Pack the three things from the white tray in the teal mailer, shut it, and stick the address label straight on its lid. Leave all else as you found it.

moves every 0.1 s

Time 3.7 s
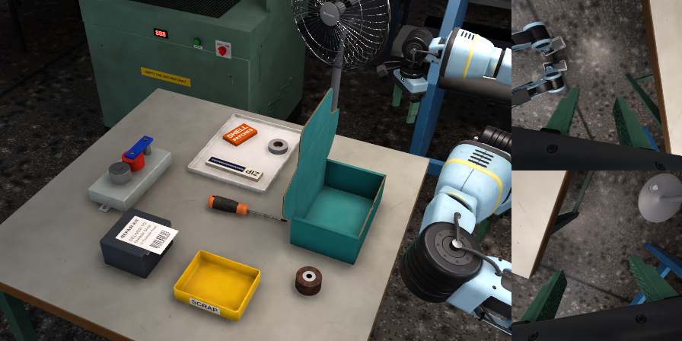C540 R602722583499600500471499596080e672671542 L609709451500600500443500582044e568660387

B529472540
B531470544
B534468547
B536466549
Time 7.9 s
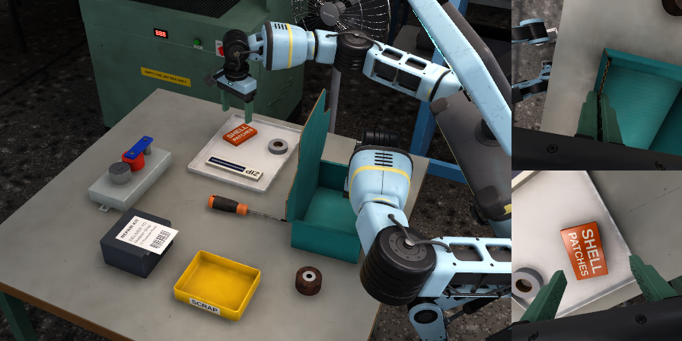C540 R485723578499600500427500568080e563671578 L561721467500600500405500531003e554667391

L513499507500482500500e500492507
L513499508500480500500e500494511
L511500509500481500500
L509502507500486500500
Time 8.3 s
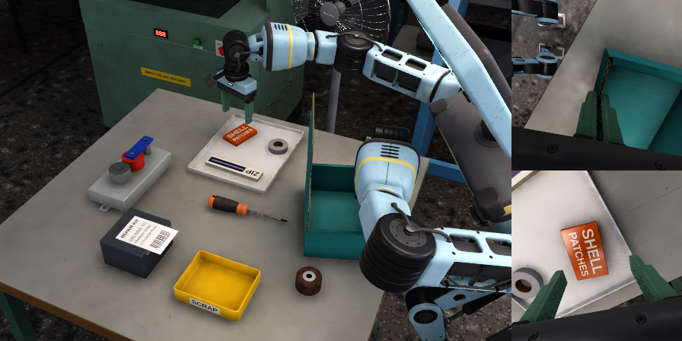C540 R486723578500600500427500568080e563672578 L566721470500600500400500506004e554664395

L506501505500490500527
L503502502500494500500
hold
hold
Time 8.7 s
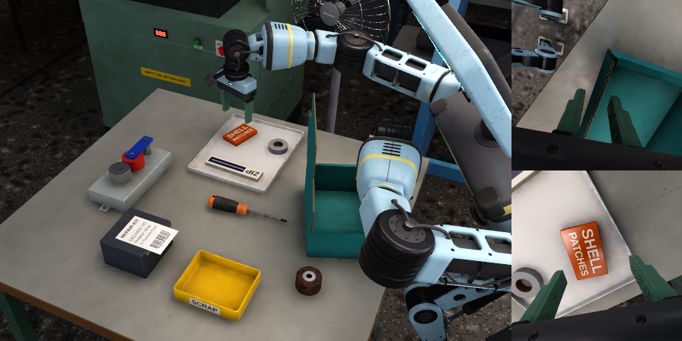C540 R485723578499600500427500568080e563672578 L567721471500600500400500496031e554663397

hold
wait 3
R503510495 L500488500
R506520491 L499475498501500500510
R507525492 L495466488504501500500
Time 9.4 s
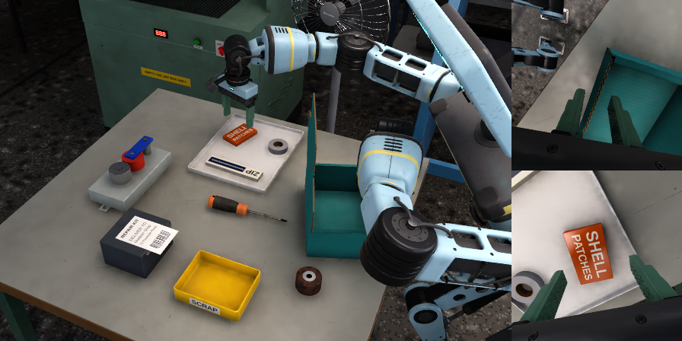C540 R487727576500600500427500568080e564673580 L567716471500600501400500496038e555661396

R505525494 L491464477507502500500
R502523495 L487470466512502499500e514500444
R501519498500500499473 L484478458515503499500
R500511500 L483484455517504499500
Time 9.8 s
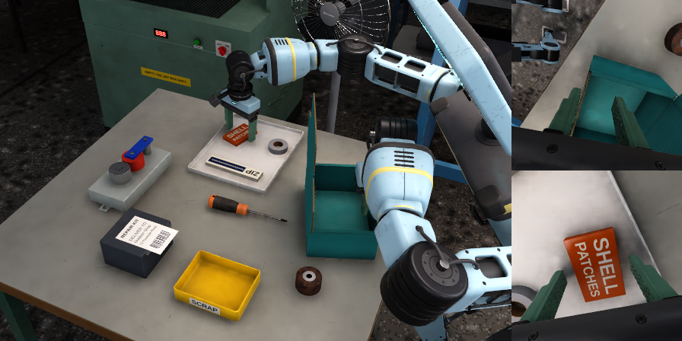C540 R488737574500600500427500568075e565677581 L562703457501599517400501500041e561661373

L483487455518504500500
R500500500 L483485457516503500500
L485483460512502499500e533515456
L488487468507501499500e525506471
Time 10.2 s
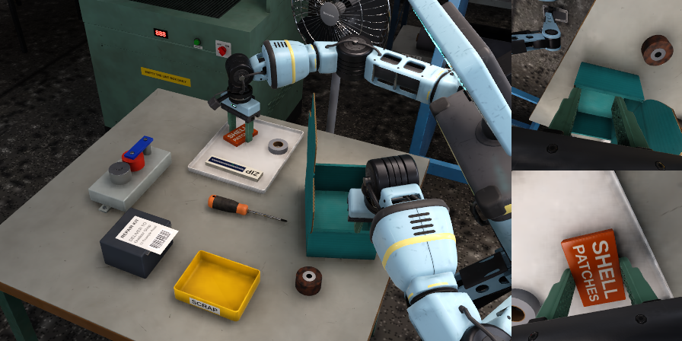C540 R488738574500600500427500568055e565678581 L555696438502592540400500505041e575671348

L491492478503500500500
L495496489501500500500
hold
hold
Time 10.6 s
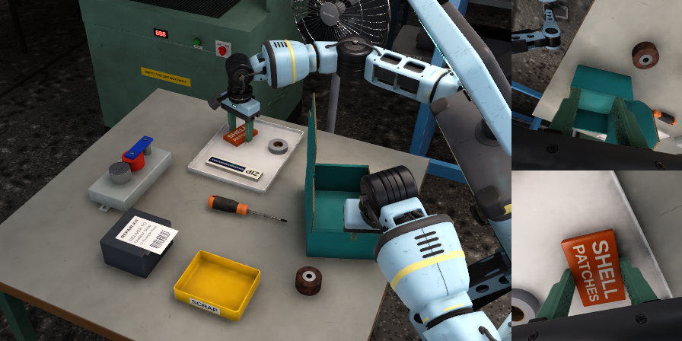C540 R488738574500600500427500568055e565678581 L553694432502590542400500505041e580672343

hold
R501488500
R504475499
R510461497
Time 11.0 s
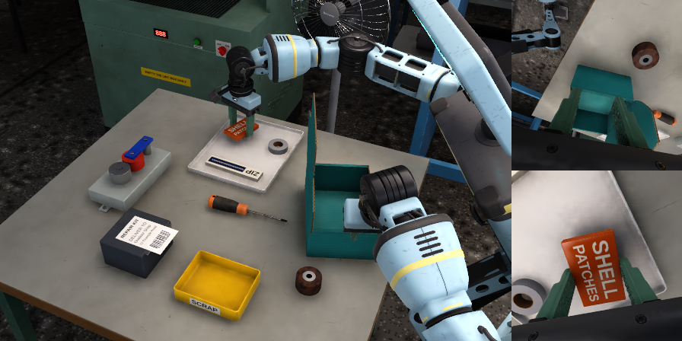C540 R489731574500600500427500568055e566675582 L553694432502591542400500505041e580672343

R517454494500498500500
R524451492499496500500
R529452490499495500500
R533454488500495500500e522481517
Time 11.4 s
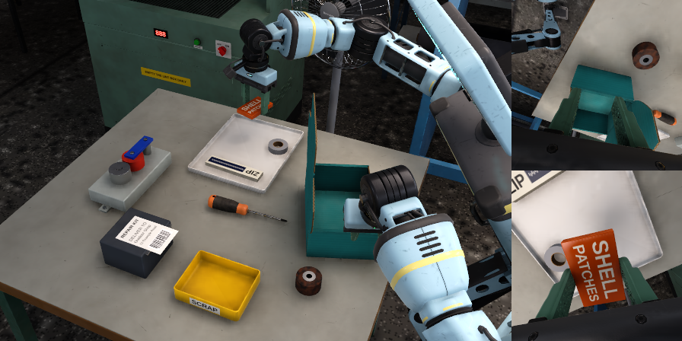C540 R500709570499600500423500564055e574667590 L553694432503591542400500505041e580672343

R536456486500494499500e523481515
R538459485500493499500
R540462483500492499500
R542465480499491499500
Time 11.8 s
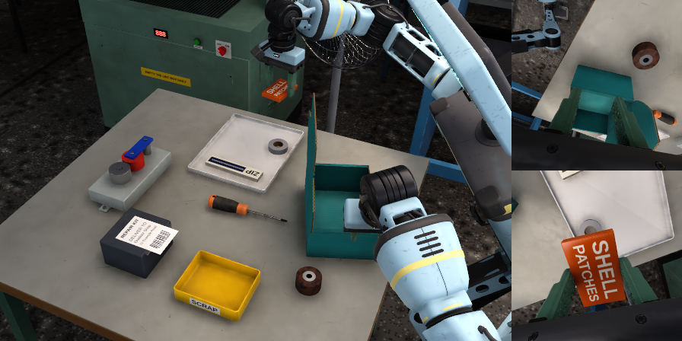C540 R517692564499600500416499555055e583660596 L553694432503591542400500505041e580672343

R543468477499491499500
R544472474500491499500
R544477470500491499500
R543483465499490499500e509490502
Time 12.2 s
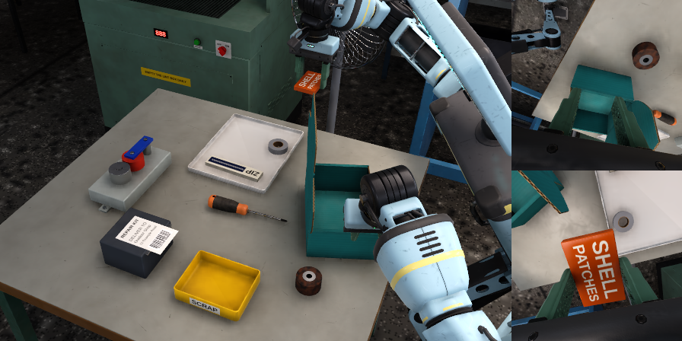C540 R536681552499600500410499543055e589657599 L553694432503591542400500505041e580672343

R541489461499490499500
R538497456500490499500
R533504452500490499500
R526510449499491499500e485488485
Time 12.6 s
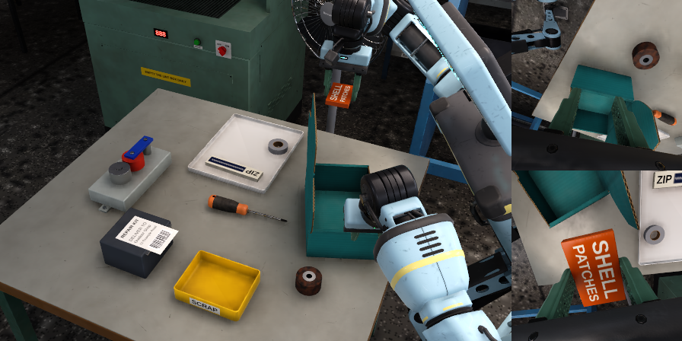C540 R552680533499600501404499529055e589653597 L553694432502591542400500505041e580672343

R520516447499491499500e480487480
R514521446499491499500e474489474
R508525446499491499500e469493469
R502527447499492499500e467495464
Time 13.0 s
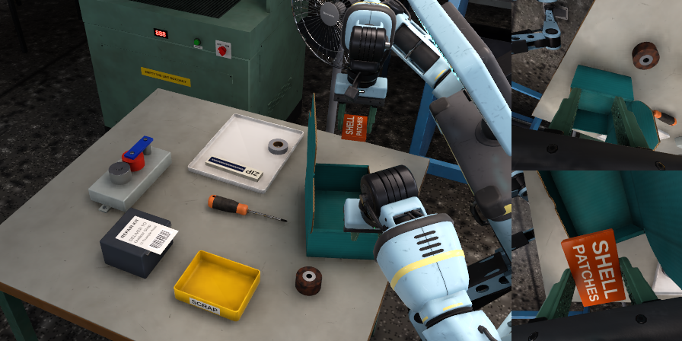C540 R557689510500600501401499516055e578648586 L553694432502591542400500505041e579672343

R497529448499493499500e467497460
R493531449499493499500e468501458
R490532450499494500500
R488532453500496500500
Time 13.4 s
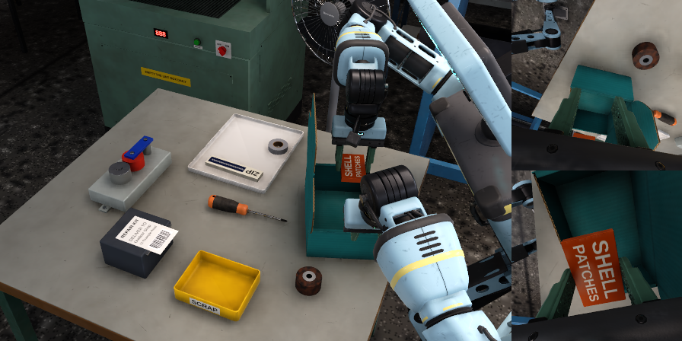C540 R554702489500600501400500507055e564648568 L553694432502591542400500505041e579672343

R487532457500497500500
R488527467
R491520479
R495512490
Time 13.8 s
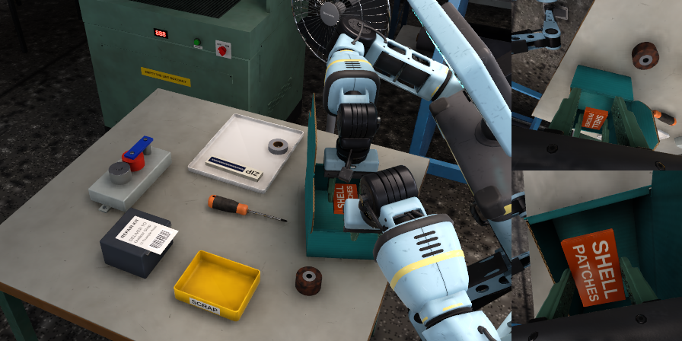C540 R550712477500600501400500505055e556653554 L553694432502591542400500505041e579672343

hold
R500500499
hold
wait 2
R501513500e499502499
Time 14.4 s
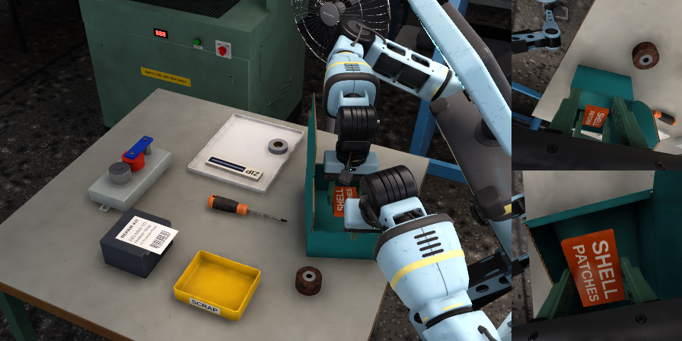C540 R550713476500600500400500505055e556654553 L553694432502591542400500505041e579672343

R502527499
R503537499
R503541499
R502536499
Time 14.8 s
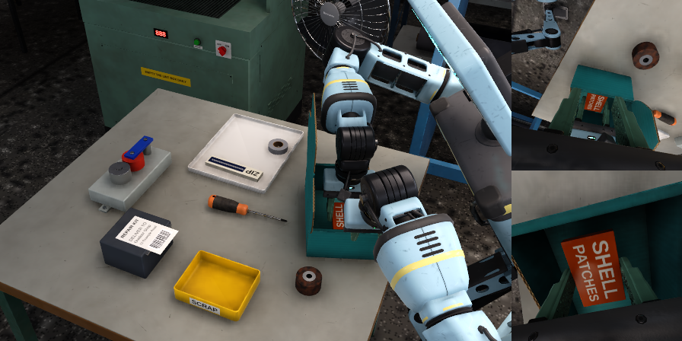C540 R551728476500600500400500505055e554660552 L553694432502591542400500505041e580672343

R502528499
R501520499
R501514500500500500515
R500507500
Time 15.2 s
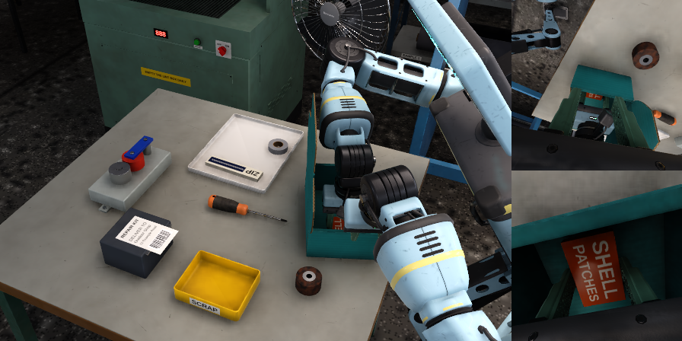C540 R551737475500600501400500505056e552665551 L553694432502591542400500505041e580672343

hold
hold
hold
hold
R500486500e503488503
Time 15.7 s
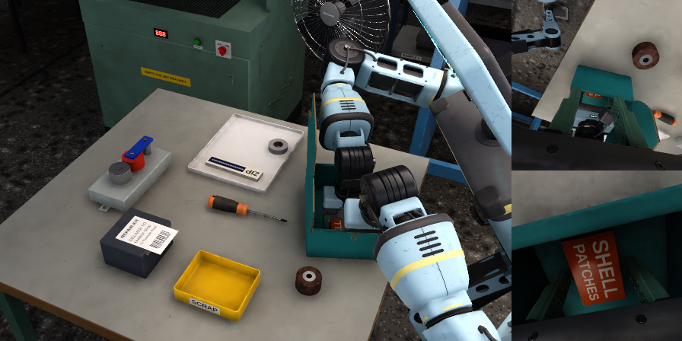C540 R551738476500600500400500505070e552666551 L553694432502591542400500505041e580672343

R500471501
R501459502
R503453505
R507451514500499500500
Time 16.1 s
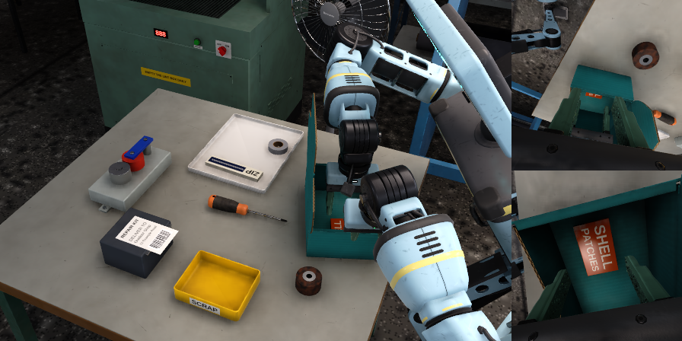C540 R552719477500600500400500505070e555657554 L553694432502591542400500505041e579672344

R512451525500497500500e518476527
R514453534500494500500e522479534
R513456538500493500510e524486538
R510460542500492499500e526492539
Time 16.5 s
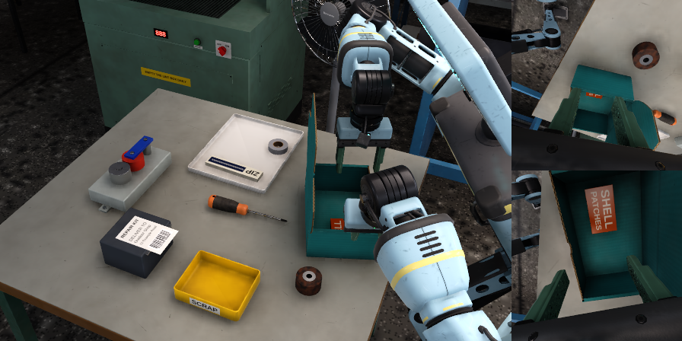C540 R558699492499600500400499496080e564648568 L553694432502591542400500505041e580672343

R507462546500491499500e528496539
R503465549501489500500e529501539 L500500500
R499469551501489500500e528506536
R492473553501489499500e526511533
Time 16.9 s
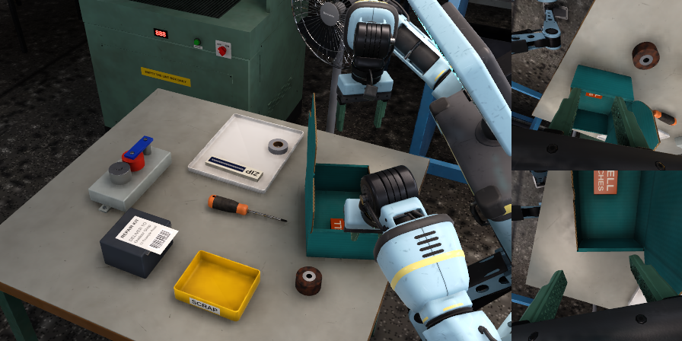C540 R558684514500600500402499481080e577649585 L553694432502591542400500505041e580672343

R486478554501488499500e524513529
R480485554501487500500e522514525
R474492554500487500500
R468501552500488500500
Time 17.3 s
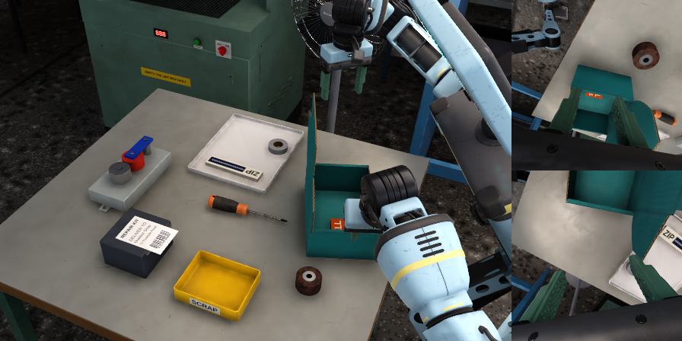C540 R549678537500600499407500462080e586655596 L553694432502591542400500505041e580672343

R463509548501488500500
R460518542501488500500
R458527537501488500500e499512503
R459536531501489500500e496513501
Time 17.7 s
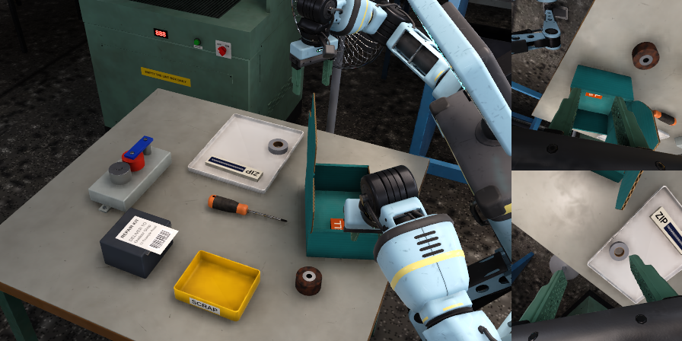C540 R532686554501600499415500447080e588662599 L553694432502591542400500505041e580672343

R461542524501490501500e492516499
R465549516501491501500e491517498
R470553510501491500500
R478557503501493500500
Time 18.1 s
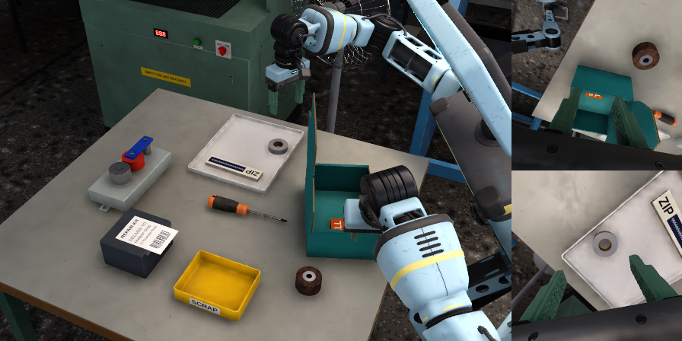C540 R518707560501600499423500436080e584669599 L553694432502591542400500505041e579672343

R485556498501495501500
R493546497
R498532497
R500516498
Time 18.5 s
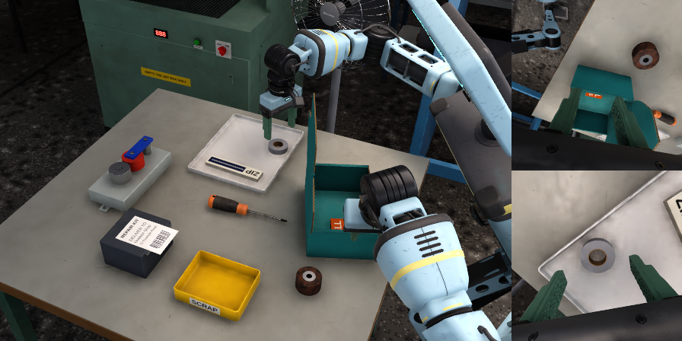C540 R515723559500600500425500433080e582676598 L553694432502591542400500505041e579672343

hold
hold
R500508500
R499517500
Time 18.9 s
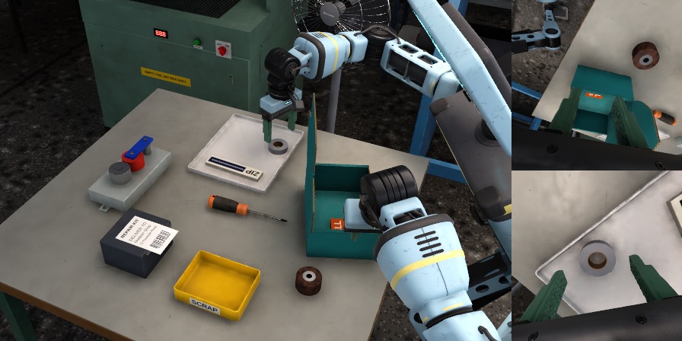C540 R515727559500600500425500433080e582677598 L553694432502591542400500505041e579672343

R499521501e501504501
R499521501e500503500
R499519501
R499516501
